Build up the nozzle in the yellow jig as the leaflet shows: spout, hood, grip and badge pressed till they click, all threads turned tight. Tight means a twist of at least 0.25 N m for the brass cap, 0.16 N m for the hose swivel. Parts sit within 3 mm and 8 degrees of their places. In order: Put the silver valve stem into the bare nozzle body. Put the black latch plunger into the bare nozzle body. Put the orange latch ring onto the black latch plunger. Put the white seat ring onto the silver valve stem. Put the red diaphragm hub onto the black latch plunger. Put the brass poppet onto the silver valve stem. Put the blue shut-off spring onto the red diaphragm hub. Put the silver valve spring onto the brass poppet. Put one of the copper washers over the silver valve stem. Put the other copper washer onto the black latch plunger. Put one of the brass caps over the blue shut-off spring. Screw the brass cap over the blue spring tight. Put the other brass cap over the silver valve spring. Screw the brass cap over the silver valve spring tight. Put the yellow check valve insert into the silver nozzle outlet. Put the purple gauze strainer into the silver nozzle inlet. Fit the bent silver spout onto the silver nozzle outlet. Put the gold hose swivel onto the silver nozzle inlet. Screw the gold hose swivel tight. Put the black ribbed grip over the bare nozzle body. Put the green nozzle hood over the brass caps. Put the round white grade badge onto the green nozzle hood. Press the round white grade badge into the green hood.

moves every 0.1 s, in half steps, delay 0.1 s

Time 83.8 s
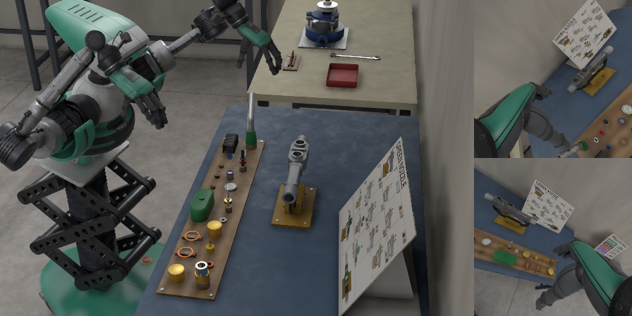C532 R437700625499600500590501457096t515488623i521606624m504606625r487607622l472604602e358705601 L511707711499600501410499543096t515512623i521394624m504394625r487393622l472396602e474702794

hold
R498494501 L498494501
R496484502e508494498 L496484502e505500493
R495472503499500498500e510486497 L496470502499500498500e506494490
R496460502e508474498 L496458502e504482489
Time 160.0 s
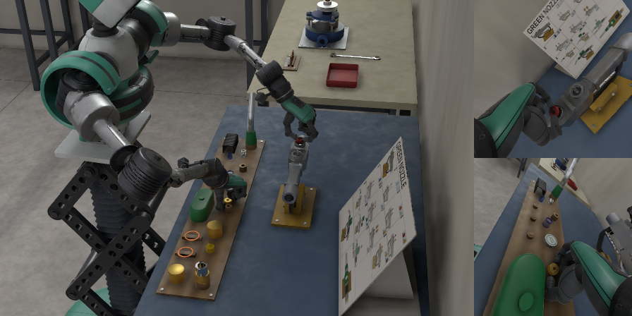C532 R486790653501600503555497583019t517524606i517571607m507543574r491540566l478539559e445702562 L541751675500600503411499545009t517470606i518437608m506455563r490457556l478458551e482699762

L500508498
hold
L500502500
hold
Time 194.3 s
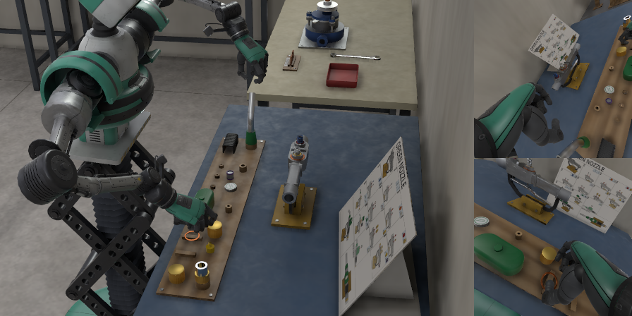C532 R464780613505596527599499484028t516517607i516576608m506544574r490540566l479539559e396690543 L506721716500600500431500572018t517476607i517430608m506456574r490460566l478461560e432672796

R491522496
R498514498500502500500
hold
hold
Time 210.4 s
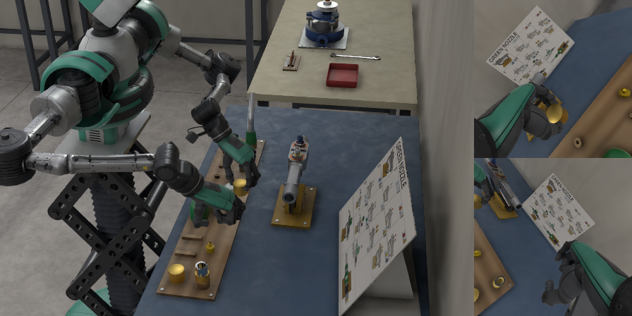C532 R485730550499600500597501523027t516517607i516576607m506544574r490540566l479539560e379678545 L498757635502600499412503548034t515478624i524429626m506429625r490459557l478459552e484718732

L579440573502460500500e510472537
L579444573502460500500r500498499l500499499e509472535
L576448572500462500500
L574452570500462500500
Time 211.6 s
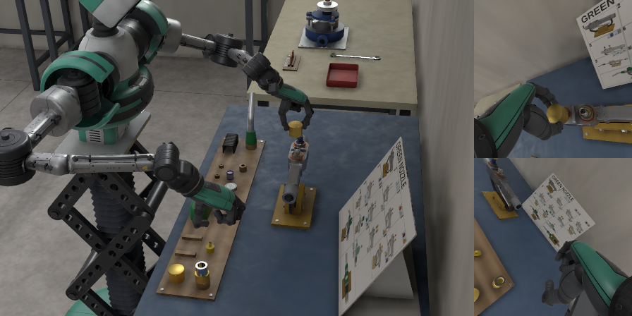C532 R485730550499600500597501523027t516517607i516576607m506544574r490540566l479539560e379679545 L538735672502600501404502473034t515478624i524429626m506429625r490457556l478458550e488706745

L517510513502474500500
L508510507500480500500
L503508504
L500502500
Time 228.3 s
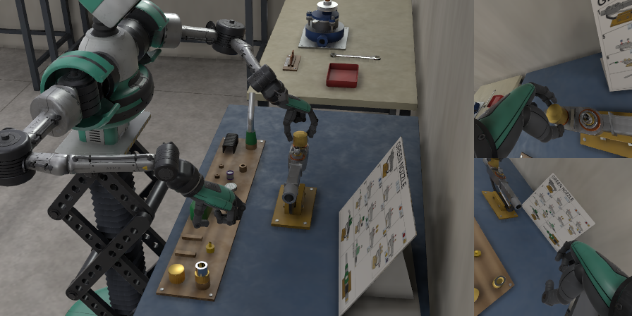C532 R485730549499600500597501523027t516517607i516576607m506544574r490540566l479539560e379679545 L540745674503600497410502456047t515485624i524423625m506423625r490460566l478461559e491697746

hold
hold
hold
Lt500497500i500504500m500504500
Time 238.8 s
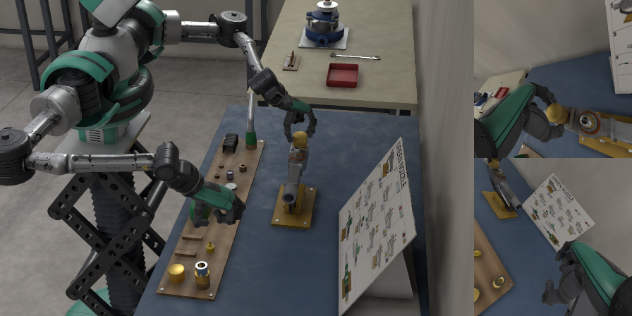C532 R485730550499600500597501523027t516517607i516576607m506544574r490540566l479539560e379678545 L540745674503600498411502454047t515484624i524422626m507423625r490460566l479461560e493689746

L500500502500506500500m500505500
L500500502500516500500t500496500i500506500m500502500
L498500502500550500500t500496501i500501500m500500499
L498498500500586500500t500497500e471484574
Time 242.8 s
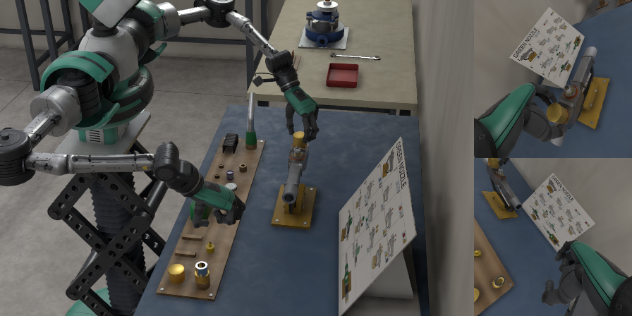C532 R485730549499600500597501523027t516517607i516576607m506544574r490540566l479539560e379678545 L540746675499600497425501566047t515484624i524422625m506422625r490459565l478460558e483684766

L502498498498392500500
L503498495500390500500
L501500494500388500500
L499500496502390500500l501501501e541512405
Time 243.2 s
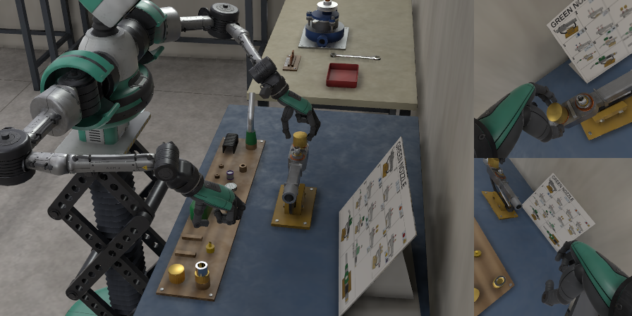C532 R485730550499600500597501523027t516517607i516576607m506544574r490540566l479539560e379678545 L540745674501600496400501497047t515484624i524422625m506422625r490459566l478460559e489690755

L500500498502424500500
L500498500502466502500
hold
L498500502
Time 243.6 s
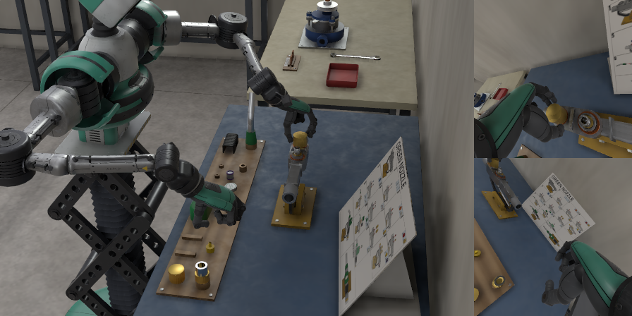C532 R485730549499600500597501523027t516517607i516576607m506544574r490540566l479539560e379678545 L540745674503600497411502454047t515484624i524422625m506422625r490459566l479461559e492690746

hold
hold
Lt500496500i500504500m500504500
L500500500500502500500t500495500i500505500
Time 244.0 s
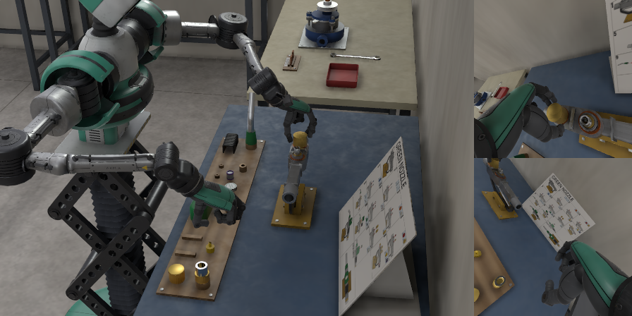C532 R485730550499600500597501523027t516517607i516576607m506544574r490540566l479539560e379678545 L540745674503600498411501454047t515484624i524422625m506422625r490459566l479461559e492690746

L500500500500506500500i500505500m500504500
L500500500500516500500t499496500i500505500m500499500
L500500500500548500500t499496500i500499500
L498498502500582500500e472482571
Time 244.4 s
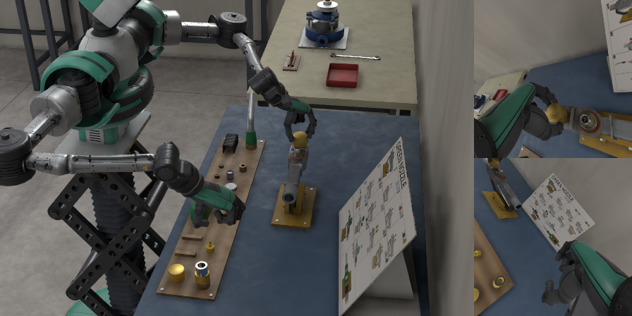C532 R485730550499600500597501523027t516517607i516576607m506544574r490540566l479539560e379678545 L540745674503600498409501459039t515480624i524426625m506425625r490459566l479461559e492690747

L499498504500600498500t500501500i499501500
L499498506500604498500t501490498i499508499m500505499r500500499l500500499
L501500506500606498500t502478494i499513497m500511497r500500497l500500497
L501498504500604500500t503470490i498517496m499515496l501500497e476478540
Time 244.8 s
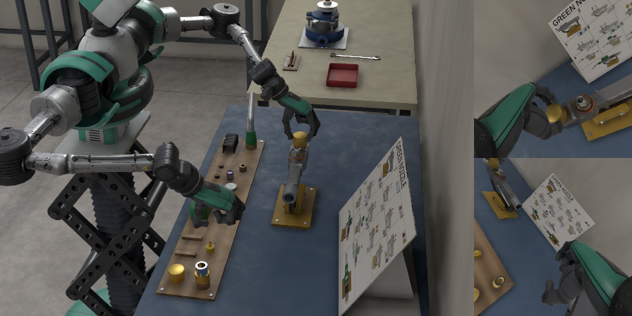C532 R485730550499600500597501523027t516517607i516576607m506544574r490540566l479539560e379678545 L540746675500600497405501530036t516476624i524426626m506425625r490459566l479461559e484687764

L503498503500590500500i498518495r500500497
L502496502498576498500t502472490m500514496r500500497l501499497
L502496502498566498500
L502498502498562500500i498518496r500500497
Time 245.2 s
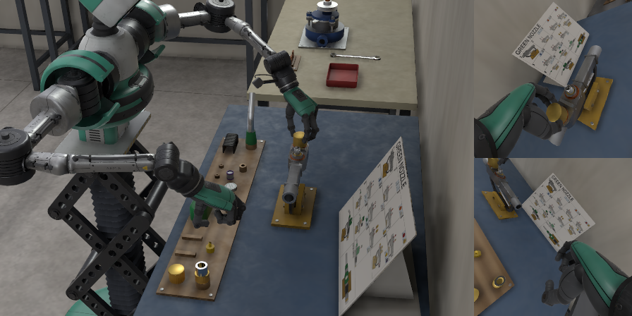C532 R485730549499600500597501523027t516517607i516576607m506544574r490540566l479539560e379678545 L540746675498600497440501580033t516475624i524427625m506427624r490460562l479460555e482685766

L502498502500562500500t501475492i498516497m500511497r500500497l500500498e511506483
L502498502500562500500t500479494i498514497m500509498l500500498
L502498500500562500500r500499497l500500498
L502498500500562500500t500476492i498516496m500511496l500499498
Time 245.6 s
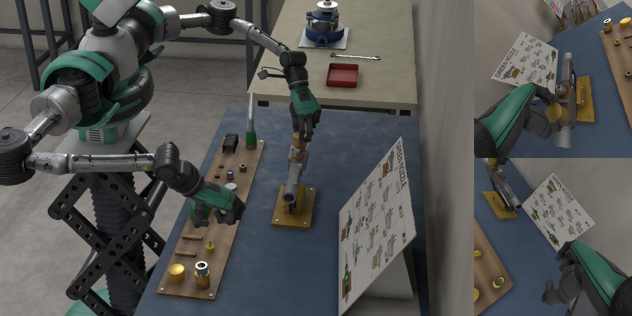C532 R485730550499600500597501523027t516517607i516576607m506544574r490540566l479539560e379678545 L540746675497600498474501597033t516475624i524427626m506426625r490460559l479460553e484686763

L502498502500564498500t501473491i498517496m500513496
L502498502500564498500t501471490i498518496r499499499
L502498500500562500500t500479494i499514497m500510497r499499499l500499499
L500500500502562500500t500478493i499515496e528498437
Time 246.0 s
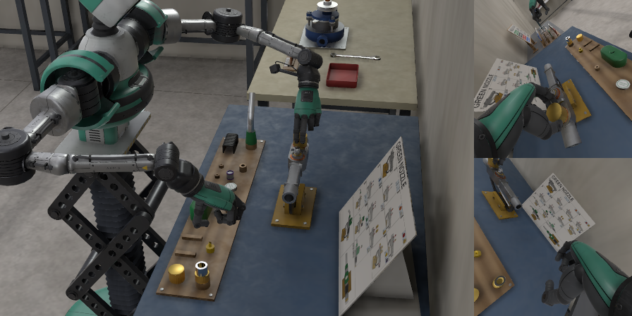C532 R485730550499600500597501523027t516517607i516576607m506544574r490540566l479539560e379678545 L541745675496600499518502598033t516475624i524427626m506427625r490459557l479459551e489690754

L500500500502562500500t500474492i498516496m500512497r500499499
L500500500502562500500t500480494i498513497m500509497r500499499
L502500500502562500500
L500500498502562500500t502478494i498513497m500510497e515486417
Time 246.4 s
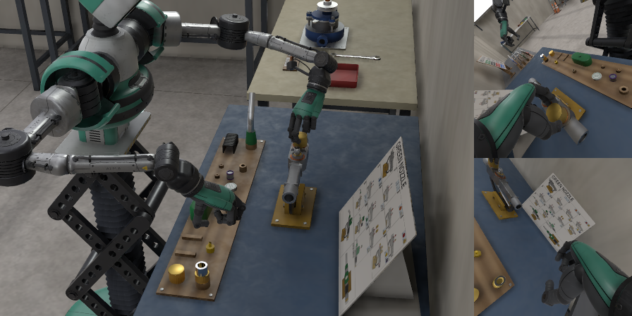C532 R485730549499600500597501523027t516517607i516576607m506544574r490540566l479539560e379679545 L541745675496600500563502578034t514476624i524428625m506426625r490457556l478458550e495690737

L500500498500562500500t502475493i498515497m500511497
L500500498500558500500t503472491i498516496m499512496
L500500498502536500500t503470490i498517496m499513496
L498500500502514498500
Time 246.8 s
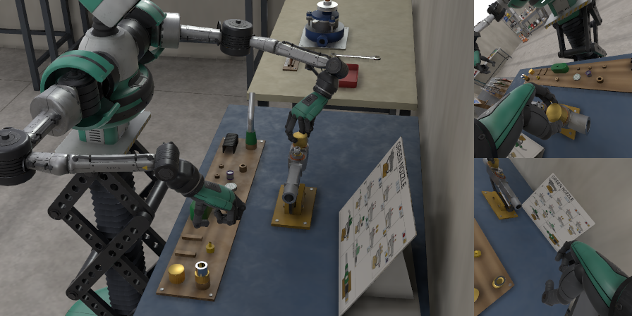C532 R485730549499600500597501523027t516517607i516576607m506544574r490540566l479539560e379678545 L541745675496600501587503549033t515476624i524428626m506427625r490457556l478458550e496688724

hold
hold
L498500500500498500500t500477493i499513497m501509497
L498500500500488500500t500492498i500504499m500503499
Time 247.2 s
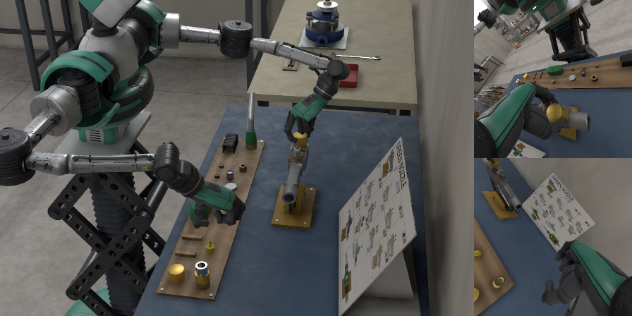C532 R485730550499600500597501523027t516517607i516576607m506544574r490540566l479539560e379678545 L541745675497600502590501544033t516476624i524428626m505428624r490457556l478458550e496688722

L500500500500450500500t500501500i500499500m500499500e496502568
L500500502500408500500i500498500m499499500
L499498504498384500500t501501500i499498500m500498500
L499496504498378500500t501502500i499498500m500498500e458498642
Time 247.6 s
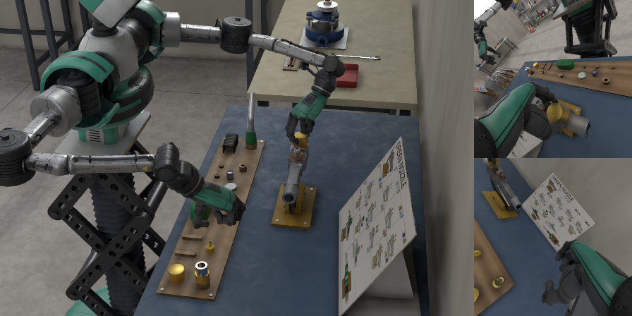C532 R485730549499600500597501523027t516517607i516576607m506544574r490540566l479539560e379678545 L541746675497600502563501578037t515479624i524426626m505426625r490457556l478458550e494689742

L498496502498382498500t501506500i499495500m500495500r500501501l500501501
L498498500498386498500t500506500m500494500r500501502l500501503e455474597
L498498500496398499500t499504500r500502506l501502506
L500496498496412499500t499501500i501500500m501499501r500501504l500500504
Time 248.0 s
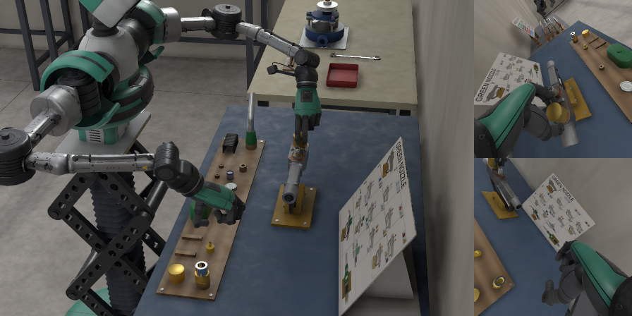C532 R485730550499600500597501523027t516517607i516576607m506544574r490540566l479539560e379678545 L541746675497600500495500600046t516483624i523422626m505422625r490458557l478459551e487686759

L498498498498420500500i500501500m501503501r500503504l500501503
L498498498498422500500r500502503l500500502e489492517
L498500498498420500500m500502500r500501503e491524508
L500500498498418500500l501500502e497548496
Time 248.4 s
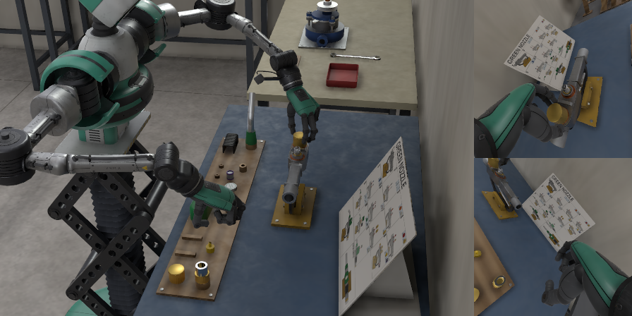C532 R485730550499600500597501523027t516517607i516576607m506544574r490540566l479539560e379678545 L540745675498600497434501575047t515484624i524422626m506422626r490461563l478460556e482684767

L502498500500406500500r500500502e508554478
L500500498500392500500r500499502l500500502
L502496498500414498500
L502498498500458498500r500499501l500500501
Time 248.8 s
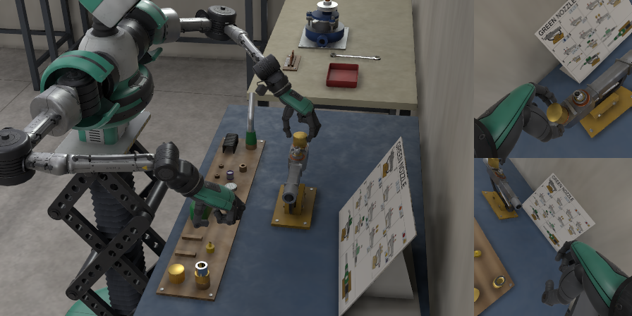C532 R485730550499600500597501523027t516517607i516576607m506544574r490540566l479539560e379678545 L540746675500600496403501526047t515484624i523422626m506423626r490461565l479460558e484691763

hold
hold
hold
Ll501501500
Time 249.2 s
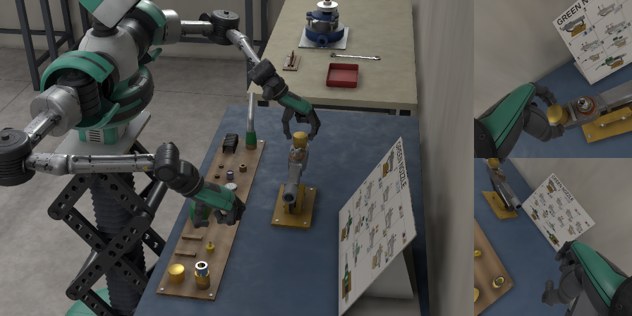C532 R485730550499600500597501523027t516517607i516576607m506544574r490540566l479539560e379678545 L540745674502600496400502507047t515484624i523422626m506423626r490460566l478460559e486693759

Lt500496500i500504500m500504500
Lt500495500i500505500m500505500
L500500500500504500500i500505500m500505500
L500500500500508500500t500496500i500506500m500505500
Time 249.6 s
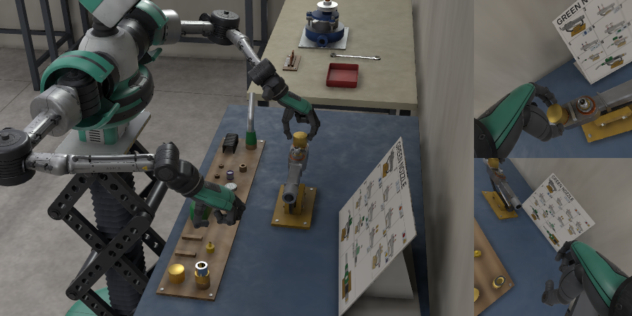C532 R485730549499600500597501523027t516517607i516576607m506544574r490540566l479539560e379678545 L540745674502600496400502508041t515481624i523425626m506425626r490460566l479461559e486693759

L498500502502518500500t500496500i500506500m500501500
L498500502502542500500t500498499i500502499m500502499
L498500502500566502500t500487497i499507498m500507497r500500498l500499499
L500500502500578500500t501476493i499513496m500513495r500500497l500500497
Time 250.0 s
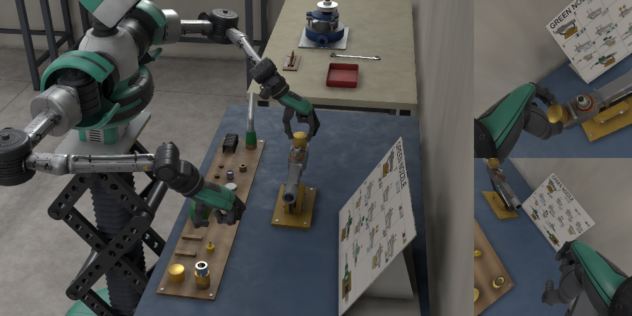C532 R485730549499600500597501523027t516517607i516576607m506544574r490540566l479539560e379678545 L540745675501600497403502523036t516479625i524428626m506427626r490460566l479461559e484692762

L500498502500578500500t501471491i498517496m500515495
L500496500500574500500r500500497l501500497e493486514
L500498500498570500500t499472491i498518495m500515495r500500497
L498498500498566498500l501499498
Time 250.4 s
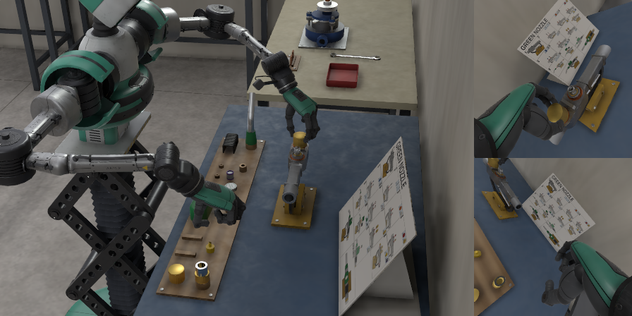C532 R485730550499600500597501523027t516517607i516576607m506544574r490540566l479539560e379678545 L541746675498600497432501573033t519477624i523428625m506430625r490460562l479461556e482689767

L498498500500564498500t496472491m500513496r500500497l500500498
L498498500500564500500t493472491l500500498
L496498499500560500500
L496498501500478500500t488472490r500499498l500499498
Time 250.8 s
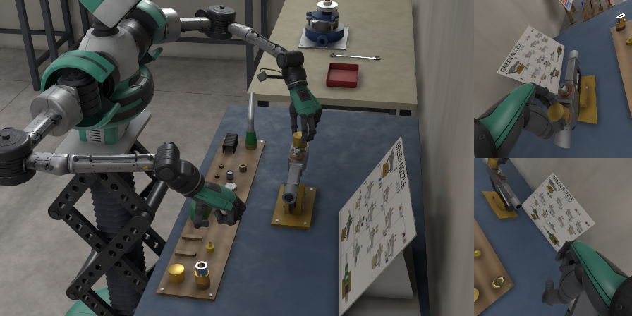C532 R485730549499600500597501523027t516517607i516576607m506544574r490540566l479539560e379678545 L541746675498600497470502595031t524476624i523427625m504432625r490460559l479460553e484691763

hold
Lt488472490m502510496r500499498
hold
Lt494473491m501514495r499499499l500499499
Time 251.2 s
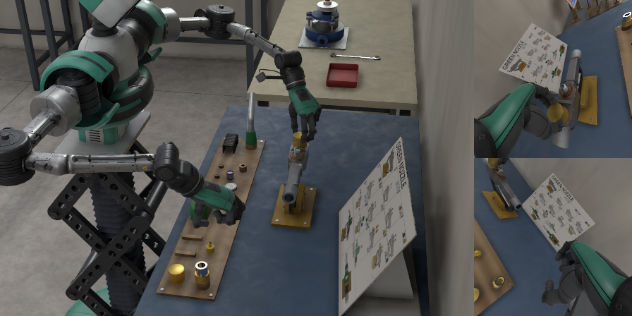C532 R485730549499600500597501523027t516517607i516576607m506544574r490540566l479539560e379678545 L541746675498600497455502589032t517476624i523427625m505430625r490459558l479459552e482690765

Lt496486497i499509499m500507498r500499500
Lt500499500i499500500m499500500r500500501l500500501
Lt500501500i500499500m500499500l500501501
Lt500501500i500499500m500498500
Lt499502500i500499500m500498500
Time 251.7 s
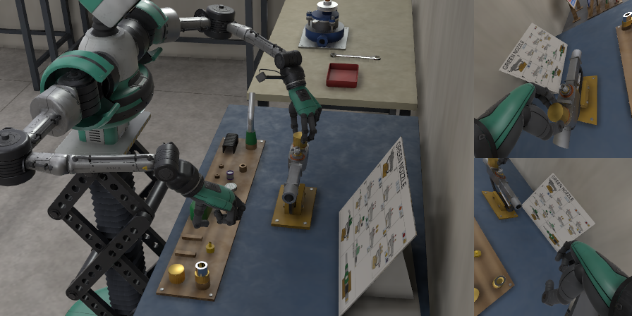C532 R485730550499600500597501523027t516517607i516576607m506544574r490540566l479539560e379678545 L541745675498600497456502590037t518479624i523425626m505428625r490459558l478460552e482690765

Lt499502500i500498500m500497500
Lt499509500i500492500m500491500r500500502l501500502
Lt498508500m501493500l500500502
Lt498506500i500496500r500501506l501501505
Li500501500m501499500l500501503
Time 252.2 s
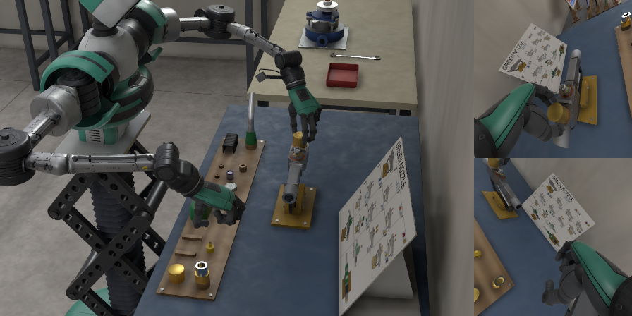C532 R485730550499600500597501523027t516517607i516576607m506544574r490540566l479539560e379678545 L541745675498600497456502590050t516485624i523419626m505421626r490459559l478460554e482690765

L500490500l500500503
L500474500r500500502l500500502
L494462491500502498500r500500502
L481464475500508500500
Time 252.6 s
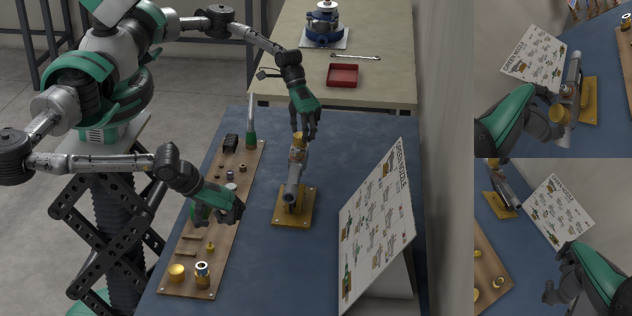C532 R485730550499600500597501523027t516517607i516576607m506544574r490540566l479539560e379678545 L541743675498600497456502590052t515487624i523419626m506420626r490460564l478460557e482690766

L461474451500514500500l500500501
L442486428500516500500
L428496409500516500500e523500464
L420506400500516500500e527502453
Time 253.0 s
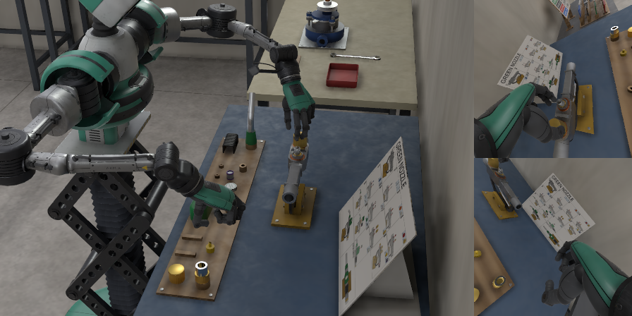C532 R485730550499600500597501523027t516517607i516576607m506544574r490540566l479539560e379678545 L532738664498600497465502593052t515487624i523420626m506420626r490460566l478461559e486689760

L417514399500514498500e527506445
L418520401500514498500
L418524401500514500500
L418526401500514500500
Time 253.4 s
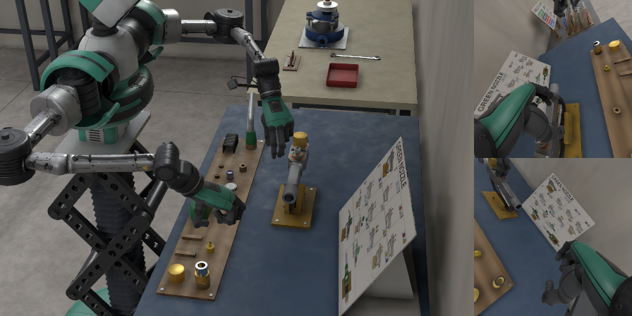C532 R485730549499600500597501523027t516517607i516576607m506544574r490540566l479539560e379678545 L515741643499600498475502597052t515487624i523420626m506420626r490460566l478461559e491691748

L418528401498512500500
L418532403498512500500e515518415
L419534405500514498500
L421534404500514498500
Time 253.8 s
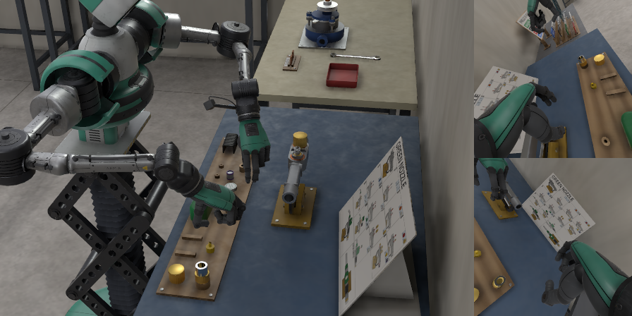C532 R485730549499600500597501523027t516517607i516576607m506544574r490540566l479539560e379678545 L500746625498600498483502598052t515487624i523420626m506420626r490460566l478461559e494694735

L421538404498514500500
L419540405498514500500
L421542406500514498500
L424542410500514498500e472520404
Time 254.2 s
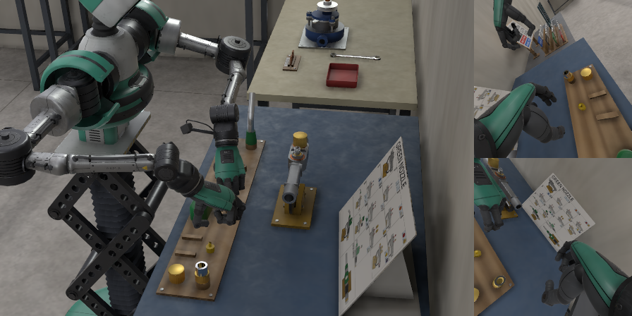C532 R485730549499600500597501523027t516517607i516576607m506544574r490540566l479539560e379678545 L481755603499600498494502600052t515487624i523420626m506420626r490460566l478461559e492701709

L429544415498514498500e461532412
L437542423498512498500e455540422
L443540432498512500500e456528429
L450536439500512500500e460512435
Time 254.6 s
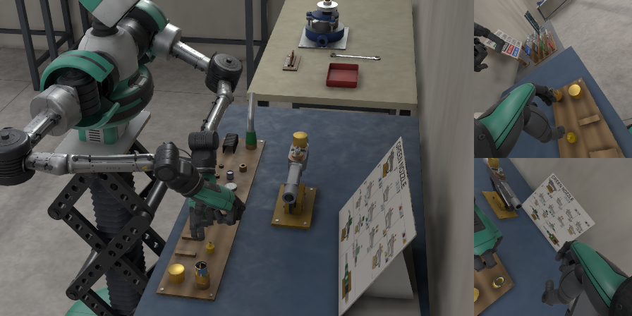C532 R485730549499600500597501523027t516517607i516576607m506544574r490540566l479539560e379678545 L468763588499600498503502600052t515487624i523420626m506420626r490460566l478461559e485706695

L456534448500512498500e461508443
L462534457498512498500
L470530465498512500500
L478528472500514500500
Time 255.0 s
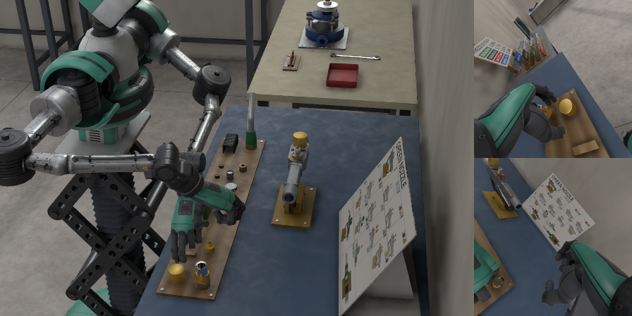C532 R485730549499600500597501523027t516517607i516576607m506544574r490540566l479539560e379678545 L459771576500600498512502599052t515487624i523420626m506420626r490460566l478461559e477709683

L484524481500512498500
L492518491498508498500e489500486
L498512498498506500500e497496495
hold
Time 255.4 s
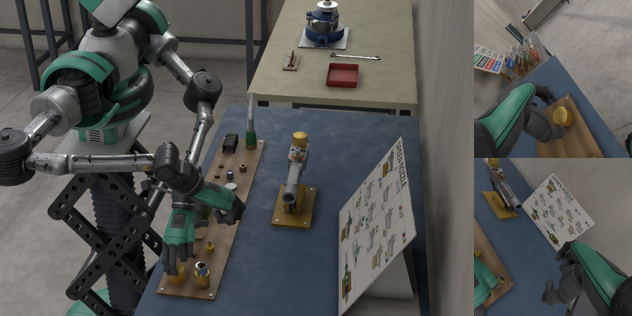C532 R485730549499600500597501523027t516517607i516576607m506544574r490540566l479539560e379678545 L455776572500600498520502598052t515487624i523420626m506420626r490460566l478461559e472709678

L500502502500500500500
hold
hold
hold
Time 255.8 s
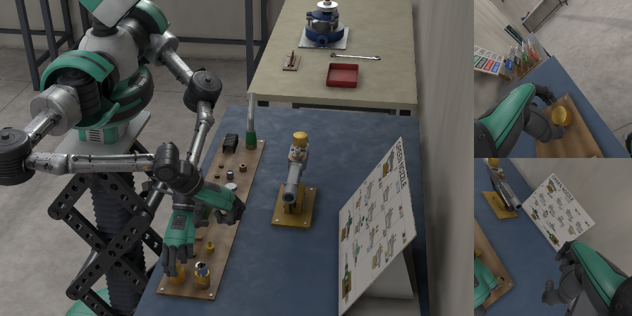C532 R485730549499600500597501523027t516517607i516576607m506544574r490540566l479539560e379678545 L455777572500600498521502598052t515487624i523420626m506420626r490460566l478461559e472709678

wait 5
L500506500498494500500
L500514500496488501500e495518507
L500518500496484503500e494524509
L498516500496486503500e492524510
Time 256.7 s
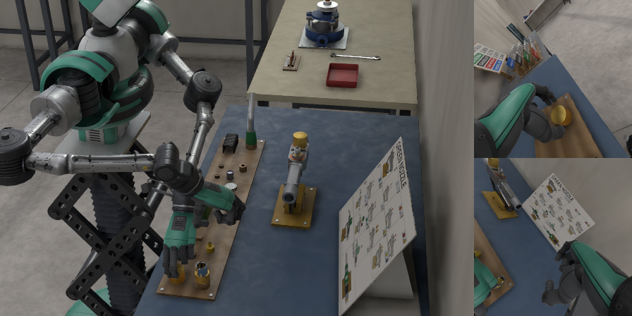C532 R485730549499600500597501523027t516517607i516576607m506544574r490540566l479539560e379678545 L455778572500600497517503599052t515487624i523420626m506420626r490460566l478461559e471711678

L498512500498488500500e491522508
L500508502498492500500e491518508
L502506502
hold
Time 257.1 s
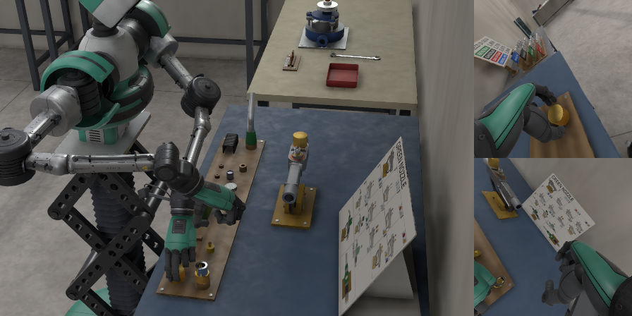C532 R485730549499600500597501523027t516517607i516576607m506544574r490540566l479539560e379678545 L455781572499600495508505600052t515487624i523420626m506420626r490460566l478461559e470715680

hold
hold
Lt500497500i500503500m500503500
Lt500495500i500505500m500505500
Lt500495500i500505500m500505500
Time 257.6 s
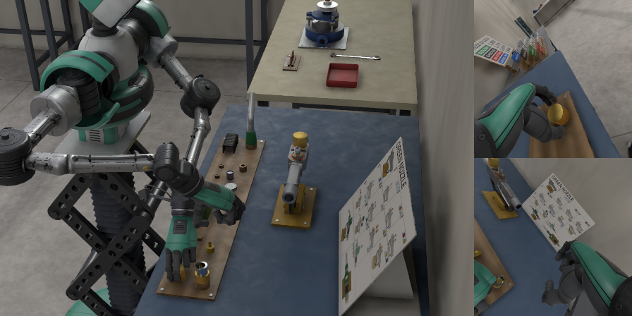C532 R485730549499600500597501523027t516517607i516576607m506544574r490540566l479539560e379678545 L455781572499600495508505600050t515486624i523421626m506421626r490460566l478461559e469716680

Lt500495500i500506500m500505500
Lt500496500i500506500m500505500
Lt500496500i500507500m500505500
Lt500496500i500502500m501505500
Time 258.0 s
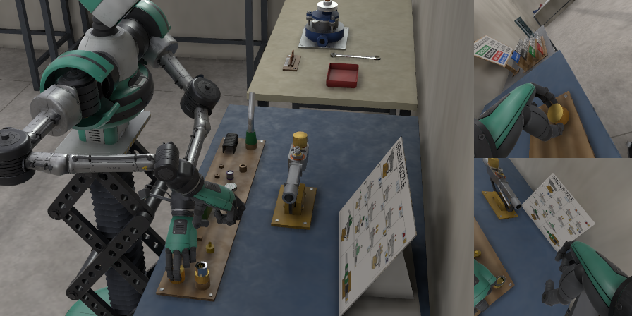C532 R485730549499600500597501523027t516517607i516576607m506544574r490540566l479539560e379678545 L455781572499600495508505600039t515481624i523427626m506427626r490460566l478461559e469716680

Lt500501500m501506500
Lt500497499i500505499m500502499
Lt500490498i499508498m500504498r500499498l501500499
Lt501482497i499510498m499505497r500500497l501500497
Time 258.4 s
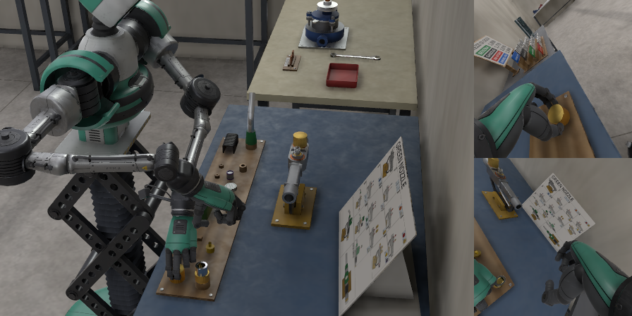C532 R485730549499600500597501523027t516517607i516576607m506544574r490540566l479539560e379678545 L455781572499600495508505600036t515481624i524430626m506431625r490460565l478461559e469716680

Li499508498m500506498
L500496500500498500500t502483497i499509498r500500497
L500482502500490500500m500507498r500500497l500500498e502508510
L506464509500480500500l500500498e506514517
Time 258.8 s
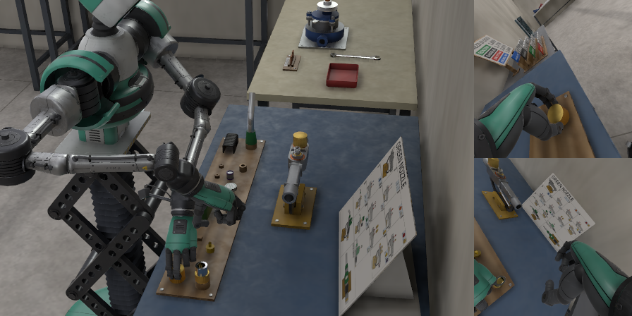C532 R485730549499600500597501523027t516517607i516576607m506544574r490540566l479539560e379678545 L455781572499600495507505600034t515480624i524430626m506430625r491460562l479461556e469716680

L518448525500466500500i499510498r500500497l500499498e517514531
L533438542500454500500t502482496l501499498
L552434561500448500500r499499497l500499498
L565432574502448502500l500499498e545490560
